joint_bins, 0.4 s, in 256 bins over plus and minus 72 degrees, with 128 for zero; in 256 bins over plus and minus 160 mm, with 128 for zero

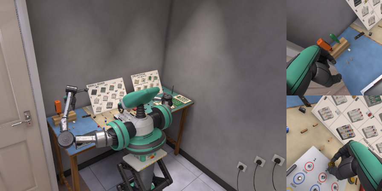R joints 100 59 -88 117 62 -65 51, 541 -156 52, 1 1 -100, 98 22 1, 5, tips 16 33 124, 15 61 126, 7 45 63, -10 43 56, -22 42 51. L joints 107 74 -53 107 90 -96 22, 472 329 290, 0 0 -100, -99 17 0, 18, tips 15 -24 125, 15 -70 125, 7 -43 74, -10 -40 66, -21 -39 60. Torso joints 191. Base. Camera -785 764 1065, 66 -60 -45, -63 -77 8

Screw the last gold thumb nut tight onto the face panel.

130 100 126 115 121 71 211 0 128 128 128 128 128 128 128 128 128 128 128 128 128 128 128 128 128 128 128 128 128 128 47 128 128 128 128 128 128 128 128 128 128 128 128 128 128 128 127 128 128 128
